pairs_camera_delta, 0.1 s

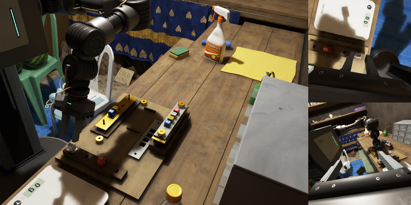R -513 -36 534, 60 -30 74, 78 43 -46, 110. L -251 98 774, -23 93 28, -89 -32 34, 33. Camera 655, 5 -79 -61

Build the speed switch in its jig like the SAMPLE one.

R: position x=+0 y=+0 z=+0 | L: position x=+1 y=+2 z=+1 rotation rx=-0.2 ry=+0.0 rz=+0.0
